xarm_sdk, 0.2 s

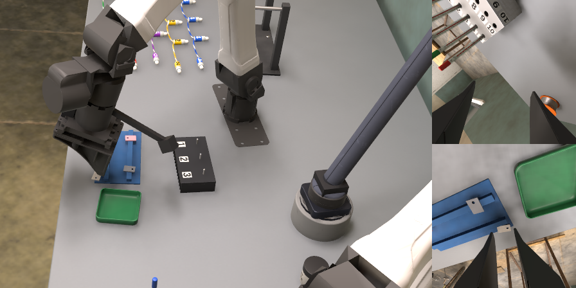R 353 -151 36, 23 -8 -97, 38 92 1, 27. L 307 332 118, 68 -18 -71, -27 84 -48, 75. Camera 457 688 855, -25 -70 -67, -96 25 11
right.set_servo_cartesian([353.1, -151.0, 35.7, 179.3, 14.4, 157.4])
right.set_gripper_position(310)
left.set_servo_cartesian([306.6, 332.0, 118.4, -145.9, 31.4, -142.7])
left.set_gripper_position(850)

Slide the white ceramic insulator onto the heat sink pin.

right.set_servo_cartesian([362.0, -158.6, 26.0, 180.1, 14.6, 156.4])
